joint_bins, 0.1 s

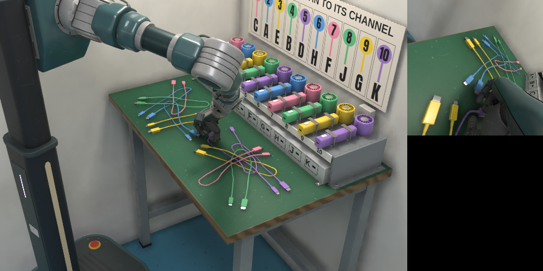R joints 58 79 -103 106 -68 28 94, 360 -285 6, 13 -7 -99, 12 99 -6, 14, tips 17 28 107, 17 70 108, 7 44 74, -10 40 66, -21 39 60. Torso joints 767. Base. Camera -659 -1131 892, 64 54 -55, 65 -76 0

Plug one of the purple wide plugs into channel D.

135 128 135 128 133 154 113 33 128 128 128 129 126 128 128 128 128 128 128 128 128 128 128 128 128 128 128
